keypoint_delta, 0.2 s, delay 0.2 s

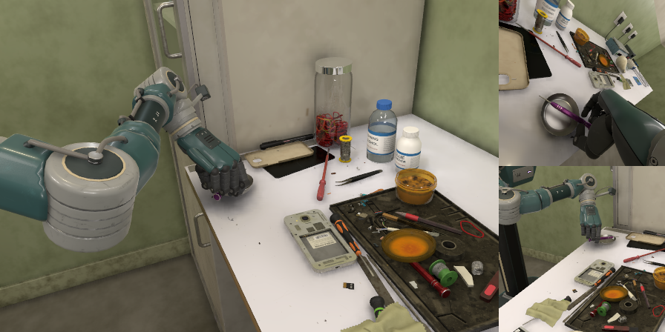R -83 436 671, -3 100 -5, 88 0 -48, 5, tips 17 32 106, 18 62 108, 6 43 73, -10 40 64, -21 39 57. Camera 447, -4 49 87, 100 8 0

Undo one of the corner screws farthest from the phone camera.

R500482500495499502503499498t500498500i500502499m500500501r500500502l500500501
